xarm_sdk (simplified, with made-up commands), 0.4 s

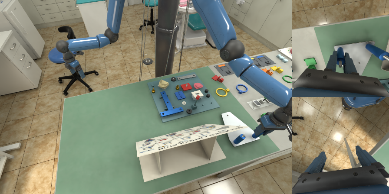R 492 -397 66, 0 0 -100, 0 100 0, 94. L 325 760 72, 0 0 -100, 49 -87 0, 24. Base. Camera 870 462 761, -51 -36 -79, -53 85 -4
right.set_servo_cartesian([491.7, -396.7, 66.3, 180.0, 0.0, 180.0])
right.set_gripper_position(850)
left.set_servo_cartesian([325.3, 759.7, 72.0, 179.8, 0.0, 29.4])
left.set_gripper_position(216)
base.move(0.0, 0.0, 0.0)

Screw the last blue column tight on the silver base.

right.set_servo_cartesian([491.9, -396.6, 66.3, 180.0, 0.0, 180.0])
left.set_servo_cartesian([325.5, 759.9, 71.7, 179.8, 0.0, -24.7])
left.set_gripper_position(181)
base.move(0.1, -0.1, 0.0)
